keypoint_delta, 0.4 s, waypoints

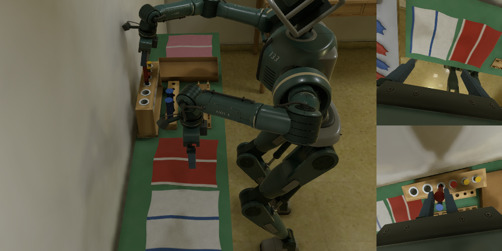R -219 913 1333, -22 98 -1, 2 1 100, 23. L -23 893 817, 0 100 0, 3 0 100, 110. Base. Camera 1195, -3 69 72, 100 4 0

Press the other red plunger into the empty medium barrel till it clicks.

R500510501500500508500500492 L500500500
